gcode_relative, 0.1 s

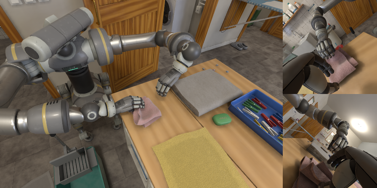R 631 211 59, 4 64 -77, 6 77 64, 45, tips 13 10 104, 18 68 106, 3 69 105, -11 69 103, -23 71 92. L 635 344 105, 1 -9 -100, -15 98 -9, 22, tips 13 -22 105, 17 -57 105, 4 -57 105, -11 -57 102, -23 -58 92. Camera 982 64 563, -60 30 -74, 44 90 0

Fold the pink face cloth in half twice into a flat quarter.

T1 G91 G1 X-0.2 Y-0.1 Z-0.8 A0.0 B0.0 C0.0 S44.6
T1 M100 (thumb) -0.1 1.4 0.0
T1 M100 (index) 0.0 -1.1 0.0
T1 M100 (middle) 0.0 -1.0 0.0
T1 M100 (ring) 0.0 -1.1 0.0
